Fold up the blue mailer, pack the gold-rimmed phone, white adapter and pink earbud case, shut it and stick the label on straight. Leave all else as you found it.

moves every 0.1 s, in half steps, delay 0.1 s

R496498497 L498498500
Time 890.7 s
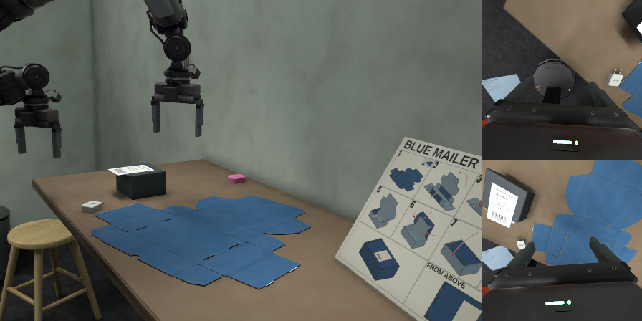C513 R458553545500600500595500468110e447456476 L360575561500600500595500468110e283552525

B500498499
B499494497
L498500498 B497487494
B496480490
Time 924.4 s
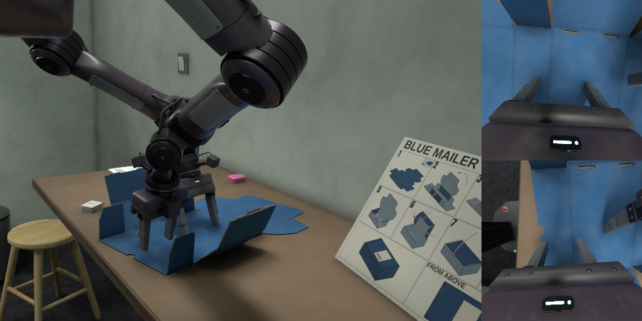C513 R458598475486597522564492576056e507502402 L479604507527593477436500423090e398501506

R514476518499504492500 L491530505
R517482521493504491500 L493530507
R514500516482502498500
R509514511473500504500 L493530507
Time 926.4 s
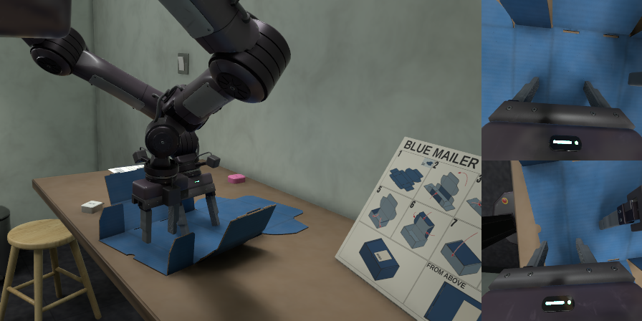C513 R458596475498600507569496573056e503502413 L479604507527594477436500424090e400501505

R478534471492510483500
R487538480
R495534493498502498500
R509524509 L490530503
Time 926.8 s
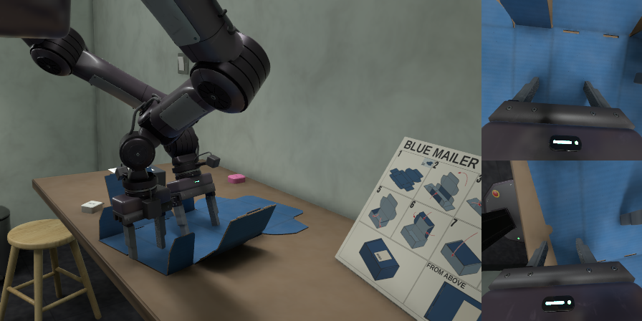C513 R454603469508600502572492569056e496506415 L479604507527593477436500424090e400501505

R517510521 L486530498
R521504525 L483530494
R517502523 L479530489
R519496523
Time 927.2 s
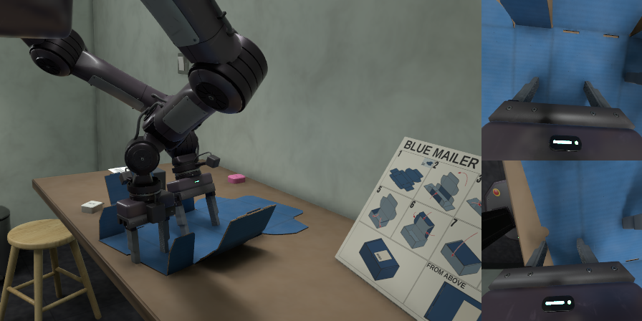C513 R455605471506600500571495570060e495507417 L479604507527593477436500424090e399501506

R519488521
R519482523510502497500
R519480523514500504506
R519480525522496513500
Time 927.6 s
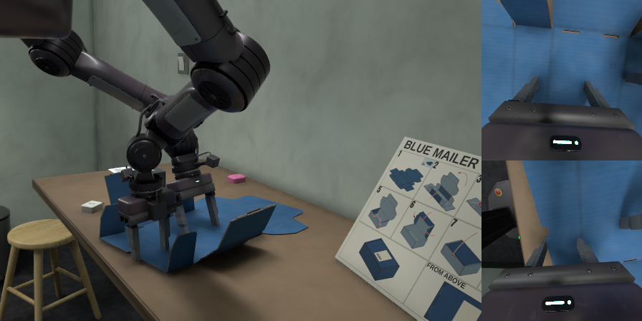C513 R455603471504600501570496571060e496506416 L479604507528593477436500423090e398502506

R521478527531490522500 L481532491
R519476527533488523500 L483532492
R505476511526486520500 L484530496
R505472511 L488530498
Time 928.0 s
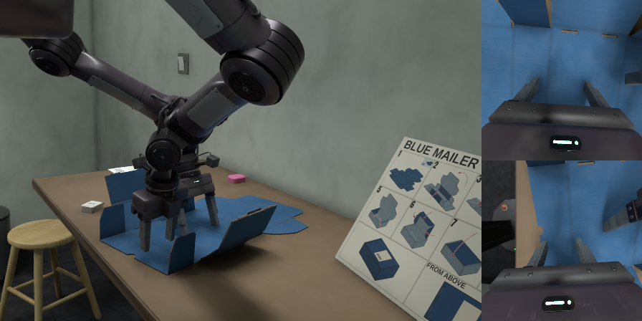C513 R458599475488597520565493576056e506502406 L479604507527593477436500423090e398502506

R510472514506500499500e514484500 L490530503
R516476518501504492500 L493530505
R519484521493504491500 L495530507
R514500518482502498500
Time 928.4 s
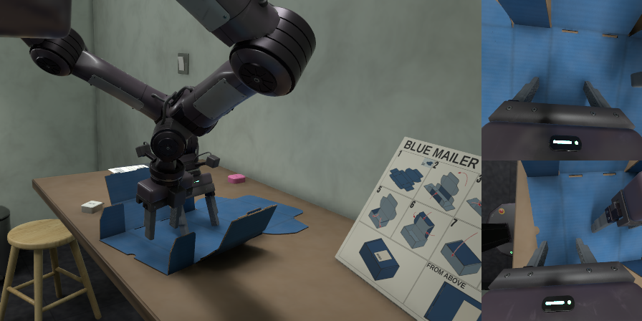C513 R460593478489597523565489575056e510499404 L479604507527594477436500423090e399501505

R509514511473500504500
R503512506481498505500
hold
R502502498498500500500
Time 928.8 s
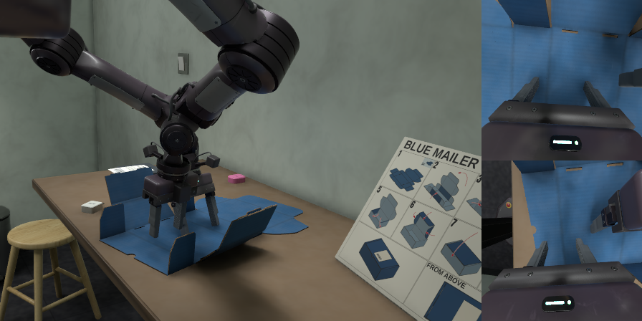C513 R462595480488599510565500576056e506499413 L479604507527594477436500423090e399501505

hold
hold
R495504495499502496500
R488506486495506491500
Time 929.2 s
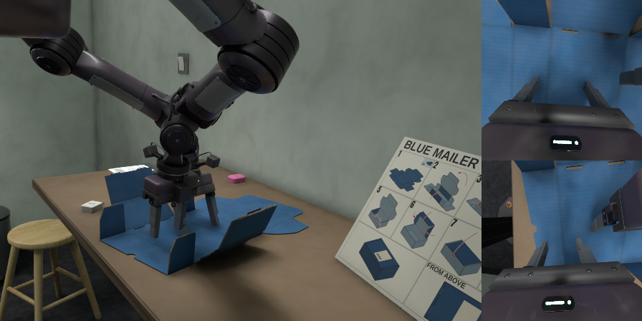C513 R462595479489599510565500576056e506499413 L479604507527594477436500423090e399501505

R479510475492510483500
R474514468493512479500
R474524466493510479500
R478536469492510483500
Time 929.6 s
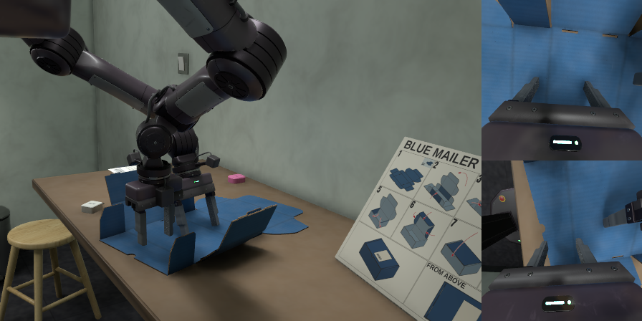C513 R457597473502600505570495571056e502502415 L479604507527594477436500423090e399501505

R486538482495506489500
R497534495
R509522509 L492530503
R517510521 L488530498
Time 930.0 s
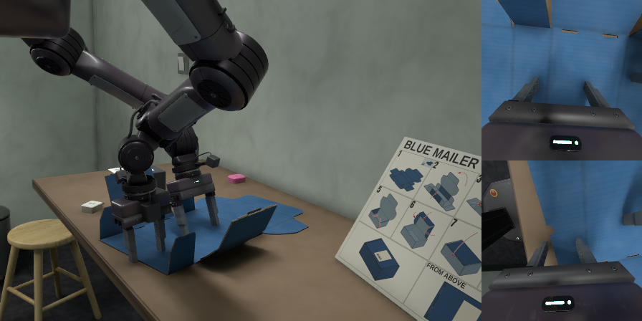C513 R454605470509600502572492569056e496506417 L479604507527594477436500423090e400501505

R519504523 L485530494
R517502521 L481530489
R518496519
R518490519 L479530489
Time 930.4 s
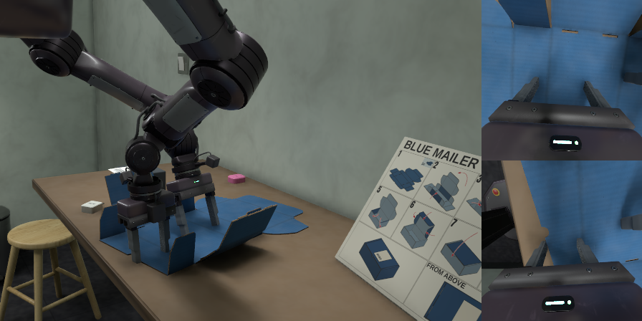C513 R456605471507600500571495570059e495505418 L479604507527593477436500423090e398502506

R518482519508502499500
R517478521514500504506
R519480523522496515500 L481530489
R519480525531490524500e564470444
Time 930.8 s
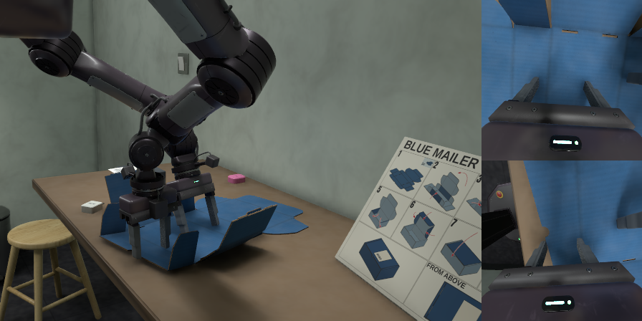C513 R456602472502600504570496572059e498504416 L479604507528593477436500423090e398502506

R519476527531488522500 L483530492
R512474518526486518510 L487530494
R507472509515492508500 L488530498
R511470512506500497500 L490530501
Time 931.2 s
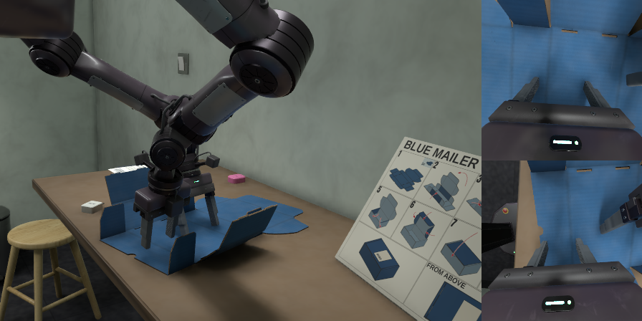C513 R459597476485596523564492576056e509499405 L479604507527594477436500423090e397502506

R515476520499504492500 L493530505
R519484523493504491491 L495530507
R514500518482502498500
R507514511475500505500
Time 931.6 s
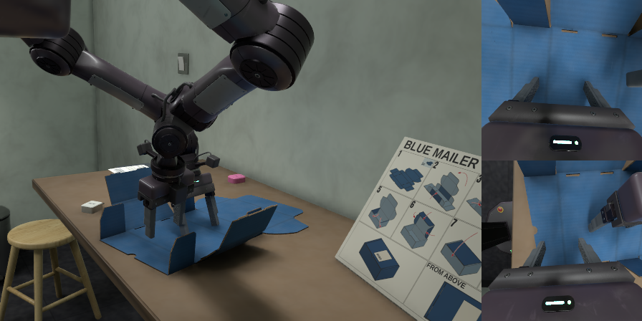C513 R461593479491597521565490575066e510497407 L479604507527594477436500423090e399501505

R503512505481498505500
hold
hold
R502502500
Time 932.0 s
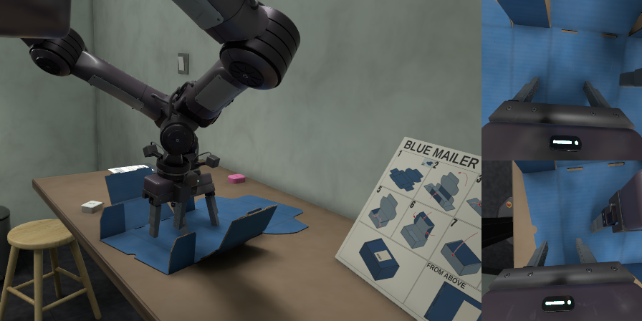C513 R462594480488599510565500576056e506498414 L479604507527593477436500423090e399501505

hold
hold
hold
R497504495497504495500
R490508486495506489500
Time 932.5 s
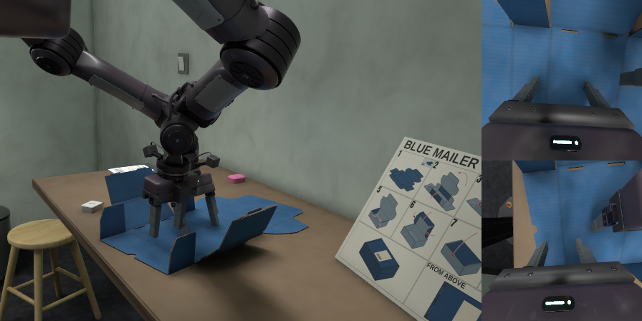C513 R462594480488599510565500576056e506498414 L479604507527594477436500423090e399501505

R479510475494508483500
R476514468491512479500
R476526468491512479500
R479538473492510483500
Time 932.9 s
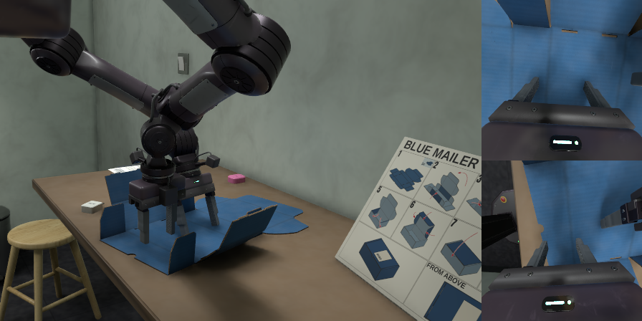C513 R458596474500600506570496572056e502501416 L479604507527594477436500423090e399501505

R486540484
R497534495499500496500
R509522509 L493530505
R517508521 L490530503
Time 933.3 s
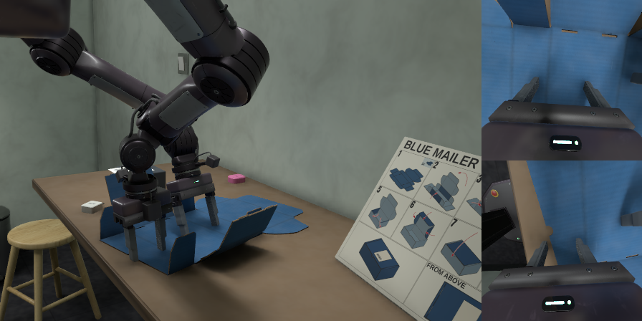C513 R454604470509600502572492569056e496505419 L479604507527594477436500423090e399501505

R523504525502502500500 L486530498
R521502523 L482530496
R519502521 L483530494
hold
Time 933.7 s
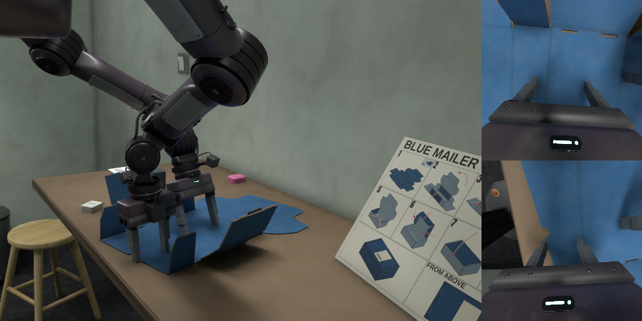C513 R455605472507600500571495570060e495504420 L479604507527593477436500423090e398502506

hold
R521498521507504493506 L479532491
R523494523509504491500 L477534489
R523492523
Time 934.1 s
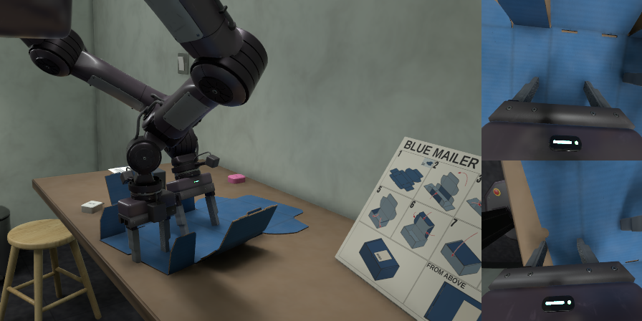C513 R456605472507600500571495570060e495504420 L479604507528593477436500423090e398502506

R523488523e509488507
R523486523 L477534489
R523488525
R523490523
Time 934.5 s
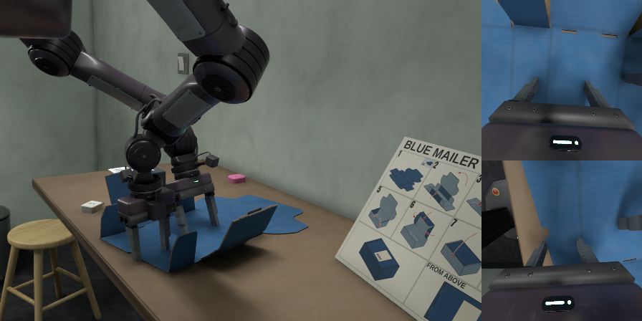C513 R456604472507600501571494571060e496503420 L479604507528593477436501423090e398502506

hold
hold
R523496523
hold
R523494523509504495500
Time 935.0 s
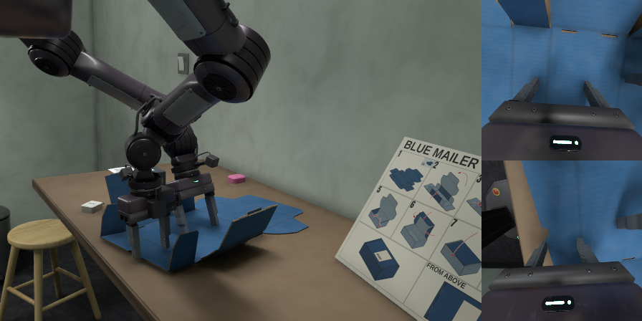C513 R456603472507600501571495570060e496503420 L479604507528593477436500423090e398502506

R523492525510504497500
R525490526512504498500
R525488526514504500500
R525490526516502504500
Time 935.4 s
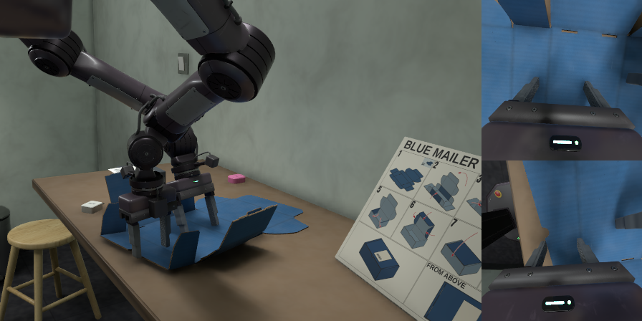C513 R456602472504600503570495571060e498503419 L479604507528593477436501423090e398502506

R524490528517498506500
R524490528521496507500
R524490528523496509500
R524488528521496509500
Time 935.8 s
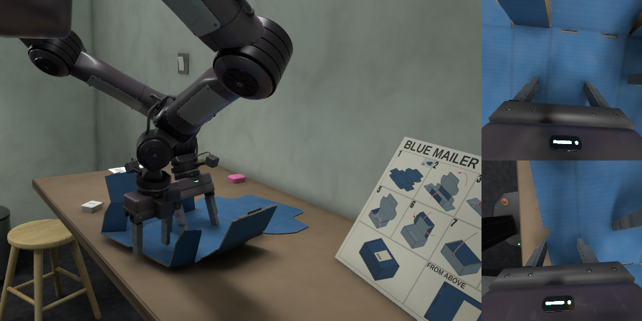C513 R456601473494599511567496574060e504501413 L479604507528593477436500423089e398502506

R524486530519496507500 L481534491
R523482527517496506500 L483534494
R522476529516496504500 L486532496
R524472532512500498500 L488532500
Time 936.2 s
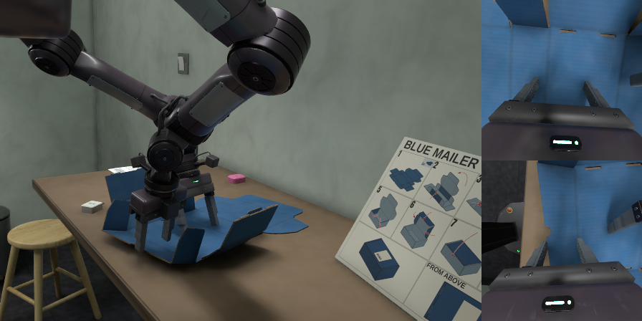C513 R456599474483597520564495577059e509499407 L479604507528593477436500423089e398502506

R528472532509504491500 L490530503
R531476537506506487500 L492530503
R533484539500506486500 L494530503
R528500534487504492500
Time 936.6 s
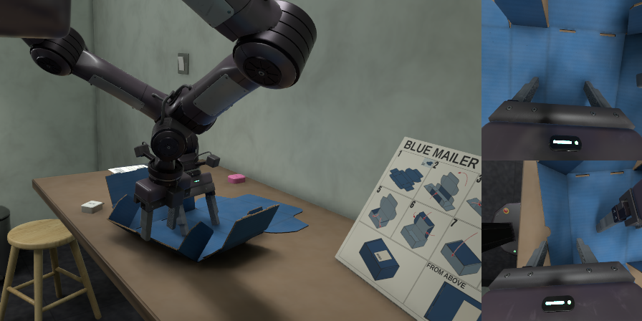C513 R459593477487597521564492576058e511496407 L479604508527594478436500423091e399501505

R521514525478502501500
R512512514484500502500 L492530501
hold
hold
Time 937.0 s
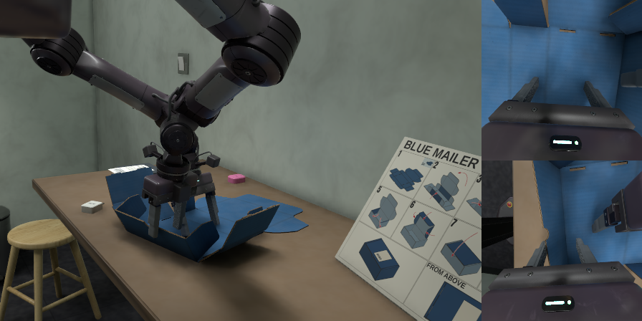C513 R461595480488599509564501577057e506496415 L479604508527594477436500423091e399501505

hold
R505500505500502500490
hold
hold
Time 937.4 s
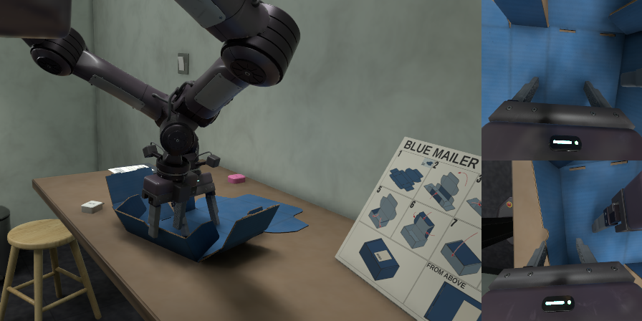C513 R461595480488599509565501576056e506497416 L479604508527594477436500423091e400501505

hold
R507500505502500500460
R507500505502500500460
R507500505500502500467
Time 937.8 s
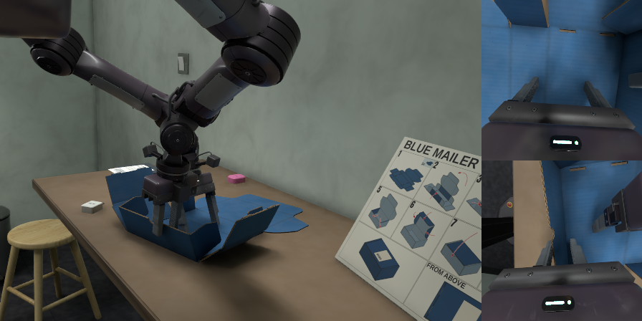C513 R462594480487599510565501576026e506497415 L479604508527594477436500423091e400501505

hold
hold
R502502502500500500500
hold
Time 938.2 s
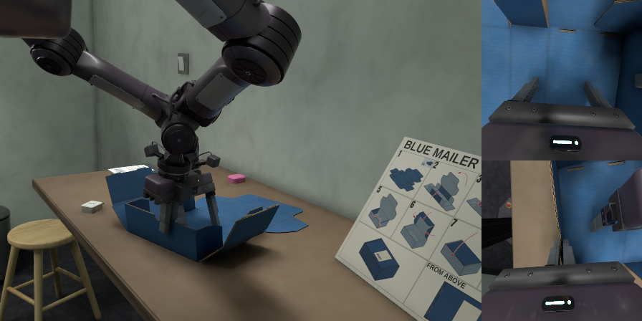C513 R463594481488599511565500576003e507496415 L479604508527594477436500423091e399501505

R497502495
R498502498498500502500 L493522505
R504502503498498502500 L496510512
R506502503 L498492528504496503500
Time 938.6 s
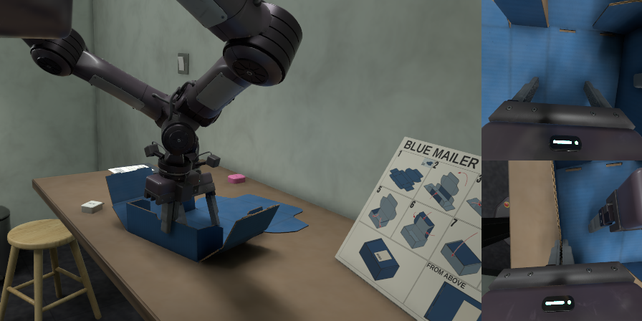C513 R463594481489599511564499577003e507496415 L479604508527594477436500423091e399501505

L499474550508490503500
L497462566513482506500
L486472589518472513500
R497504495 L473486595522470519500
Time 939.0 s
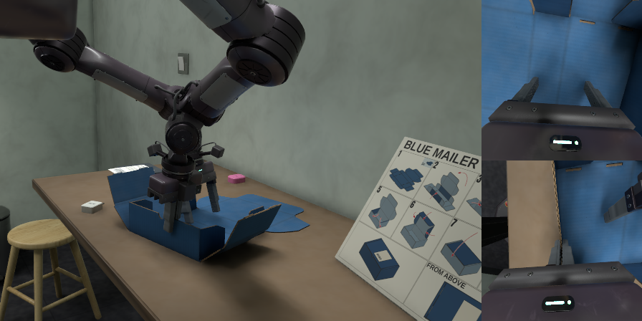C513 R464594482488599510564500577003e507496416 L479599521525596487445503417092e397499509

R497508495 L460496585521476523500
R499512496 L453502562517484523500
R497516495 L454506540511494520500
R497518495 L461506517506498515500
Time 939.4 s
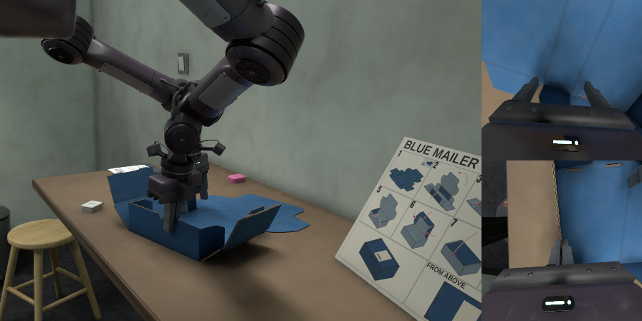C513 R464594482488599511564499577003e507496416 L470599538509600504458507410092e402495510

R497522495 L473506494
R497524495498500502500 L480504483
L484498484
L484496482500500502500
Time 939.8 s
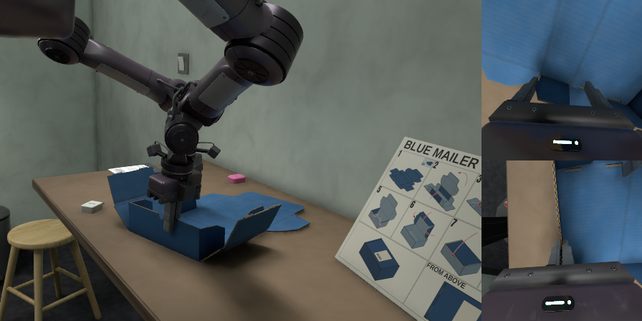C513 R464594482488599510564499577003e507496416 L466599538505600506458508410093e400495511

L484494482499500504500
L485492480e497494506
L485490480497502504500e497494506
L485486480499502506500
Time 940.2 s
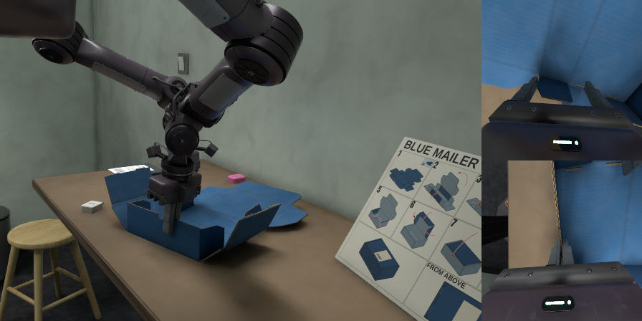C513 R463595482487599510562500578003e506496416 L464597536504600508458509410094e396495513

L483486477499500506500
L483484475497500506500
L479482475495502507500
L474482472494504511500
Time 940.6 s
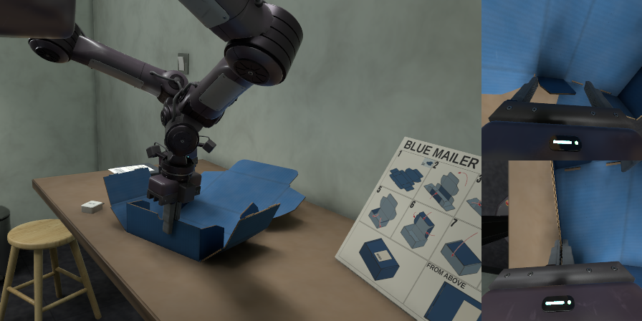C513 R463595482487599510562500578003e506496416 L462593533501600509457509410094e393495515

L470482470494510513500
R500518498 L466484465492514513500
L462486465490516515500
L462492465490516515500
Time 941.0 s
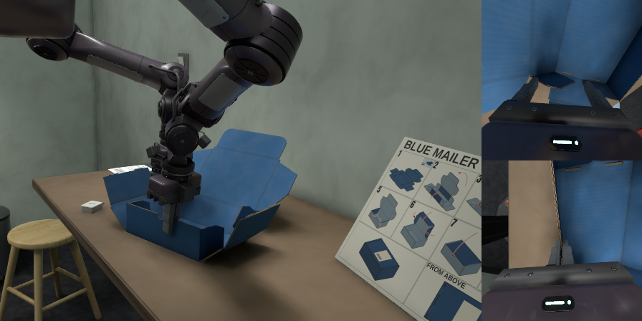C513 R463595482487599510562500578003e506496416 L456588528494600507450503414093e391494516

L462498465488516511500
L462504465489516507500
L466508469493514505500
L469510474495510503500e487496506
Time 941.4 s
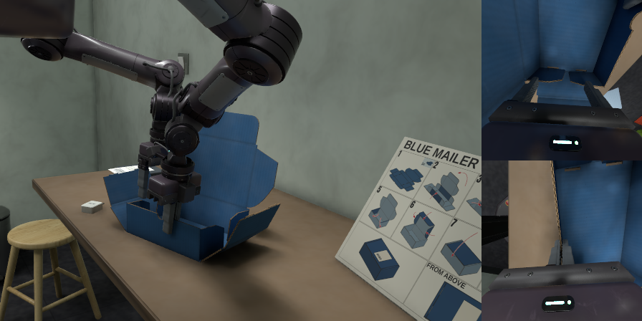C513 R463595482487599510562500578003e506496416 L449587521489599503440496420092e388494517

L477512477496506501500e491492509
L486510486496504501500e499496504
L495510495
L498512500498502502500
